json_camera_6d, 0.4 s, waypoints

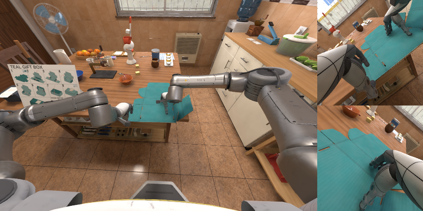R 38 3 752, -5 66 75, -17 -75 64, 104, tips 9 -10 133, 25 111 135, 6 112 135, -11 113 132. L -166 70 614, 3 57 82, -17 81 -56, 27, tips 15 -21 122, 17 -81 123, 6 -47 80, -11 -43 72. Base. Head 2 47. Camera 573, 0 -68 -74
{"right": {"position": [0.038, 0.003, 0.752], "rotation": [-0.984, 0.093, -0.150, -0.169, -0.746, 0.644], "gripper": 0.104, "thumb": [0.009, -0.010, 0.133], "index": [0.025, 0.111, 0.135], "middle": [0.006, 0.112, 0.135], "ring": [-0.011, 0.113, 0.132]}, "left": {"position": [-0.166, 0.070, 0.614], "rotation": [0.985, 0.126, -0.119, -0.172, 0.814, -0.555], "gripper": 0.027, "thumb": [0.015, -0.021, 0.122], "index": [0.017, -0.081, 0.123], "middle": [0.006, -0.047, 0.080], "ring": [-0.011, -0.043, 0.072]}, "base": [0.000, 0.000, 0.000], "head": [0.038, 0.825]}

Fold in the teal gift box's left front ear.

{"right": {"position": [0.038, 0.010, 0.758], "rotation": [-0.984, 0.091, -0.156, -0.173, -0.724, 0.668], "gripper": 0.104, "thumb": [0.009, -0.010, 0.134], "index": [0.025, 0.112, 0.136], "middle": [0.007, 0.113, 0.136], "ring": [-0.011, 0.113, 0.132]}, "left": {"position": [-0.168, 0.086, 0.656], "rotation": [0.986, 0.120, -0.114, -0.164, 0.812, -0.561], "gripper": 0.027, "thumb": [0.014, -0.020, 0.122], "index": [0.017, -0.081, 0.123], "middle": [0.006, -0.047, 0.081], "ring": [-0.011, -0.043, 0.072]}, "base": [0.000, 0.000, 0.000], "head": [0.038, 0.825]}
